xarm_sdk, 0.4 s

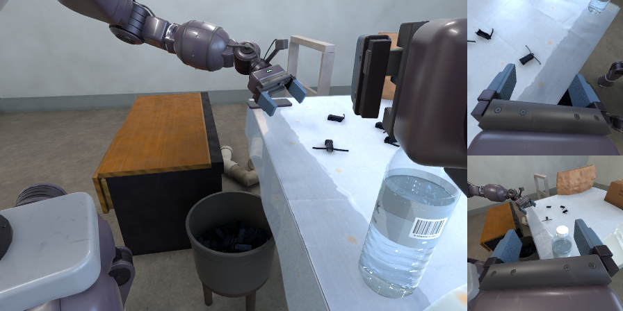R 499 -286 851, 65 76 -7, 76 -65 5, 94. L 703 168 663, 21 -84 -50, -98 -18 -12, 94. Camera 294 -391 889, 37 79 -49, 90 -43 -2
right.set_servo_cartesian([498.7, -286.4, 851.2, 145.4, -85.1, 84.3])
right.set_gripper_position(850)
left.set_servo_cartesian([703.2, 167.9, 663.2, -167.0, -59.2, -91.0])
left.set_gripper_position(850)

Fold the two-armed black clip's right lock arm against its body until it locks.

right.set_servo_cartesian([498.7, -286.5, 851.0, 145.3, -85.1, 84.4])
left.set_servo_cartesian([762.7, 108.9, 631.9, -176.7, -55.8, -88.7])
